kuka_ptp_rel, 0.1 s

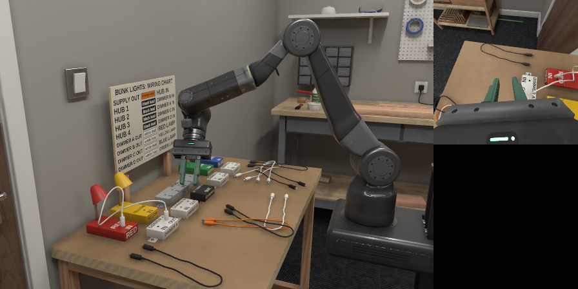R joints -19 40 72 41 70 79, 554 259 169, -15 60 -79, 97 25 1, 27. Torso joints 425. Base. Camera 81 1183 567, 37 -89 -27, -92 -38 -1

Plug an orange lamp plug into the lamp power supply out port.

PTP_REL {A1 2.20, A2 -0.84, A3 3.82, A4 5.44, A5 -2.51, A6 -2.40}
